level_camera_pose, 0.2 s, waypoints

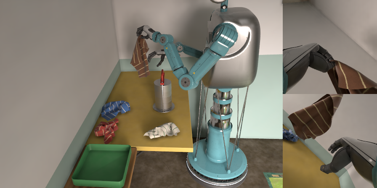R 42 663 1666, -57 82 -3, -82 -57 -4, 60, tips 15 9 124, 21 84 125, 4 84 125. L -40 408 1513, -64 50 58, 37 86 -34, 0, tips 16 -42 122, 21 -56 124, 4 -57 124. Base. Camera 865, -4 48 87, 100 8 0
R510666666443582497418443496060t500500500i500500500m500500500 L490602628436550558537586466000t500500500i500500500m500500500 B500500500

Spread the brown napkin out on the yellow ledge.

Rm500501500 L490602628436551558537586466000t500495499i500505498m500502499
